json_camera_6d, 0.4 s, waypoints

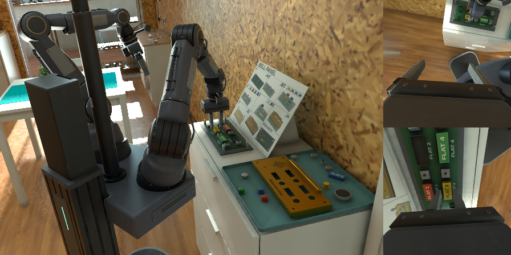R 108 -9 1493, 7 90 42, -97 16 -19, 29. L -201 -245 1419, 35 80 49, 31 39 -87, 110. Base. Camera 1493, -7 -90 -43
{"right": {"position": [0.108, -0.009, 1.493], "rotation": [0.239, 0.397, -0.886, -0.968, 0.164, -0.188], "gripper": 0.029}, "left": {"position": [-0.201, -0.245, 1.419], "rotation": [0.881, -0.458, 0.115, 0.315, 0.387, -0.867], "gripper": 0.110}, "base": [0.000, 0.000, 0.000]}

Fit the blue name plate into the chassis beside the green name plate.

{"right": {"position": [0.171, 0.019, 1.349], "rotation": [0.409, 0.305, -0.860, -0.907, 0.242, -0.345], "gripper": 0.034}, "left": {"position": [-0.201, -0.245, 1.419], "rotation": [0.881, -0.458, 0.115, 0.315, 0.388, -0.866], "gripper": 0.110}, "base": [0.000, 0.000, 0.000]}
